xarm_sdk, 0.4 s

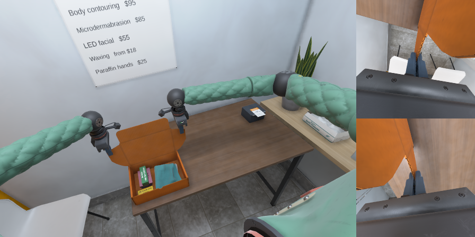R 723 52 231, 0 0 -100, 99 -11 0, 2. L 754 427 231, 0 0 -100, -100 6 0, 3. Base. Camera 100 245 856, 74 -22 -64, -37 -92 -12
right.set_servo_cartesian([722.6, 51.8, 230.9, 180.0, 0.2, 83.5])
right.set_gripper_position(19)
left.set_servo_cartesian([753.6, 426.8, 231.1, -180.0, -0.1, -93.4])
left.set_gripper_position(20)
base.move(0.0, 0.0, 0.0)

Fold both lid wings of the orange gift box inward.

right.set_servo_cartesian([714.1, 53.5, 230.4, 179.8, 0.3, 74.6])
right.set_gripper_position(28)
left.set_servo_cartesian([744.4, 426.0, 230.2, -180.0, -0.1, -84.5])
left.set_gripper_position(32)
